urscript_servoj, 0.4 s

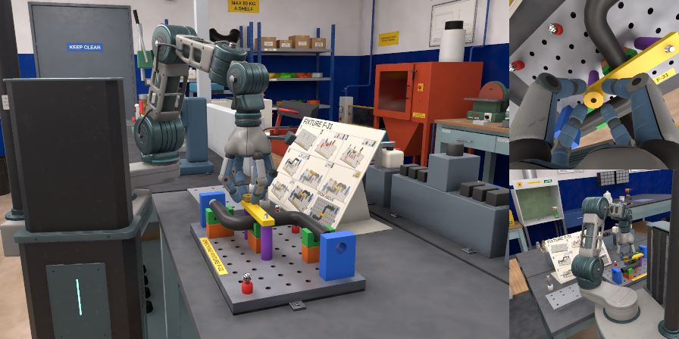R joints 55 85 16 99 0 65 106, -142 -377 134, 0 0 -100, -38 92 0, 37, tips 0 -28 158, 28 0 158, 0 28 157, -28 0 158. Torso joints 579. Base. Camera -1079 -319 401, 97 -7 -22, -8 -100 -1
servoj([0.9672, 1.4911, 0.2800, 1.7231, 0.0050, 1.1419, 1.8547])
rq_move(197)
set_thumb([0.000, -0.028, 0.158])
set_index([0.028, 0.000, 0.158])
set_middle([0.000, 0.028, 0.157])
set_ring([-0.028, 0.000, 0.158])
set_torso([0.579])
set_base([0.000, 0.000, 0.0000])

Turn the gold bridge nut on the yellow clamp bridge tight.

servoj([0.9846, 1.4724, 0.2709, 1.7345, 0.0069, 1.1400, 0.9376])
rq_move(196)
set_thumb([0.000, -0.027, 0.157])
set_ring([-0.027, 0.000, 0.158])
set_base([0.000, 0.000, -0.0002])
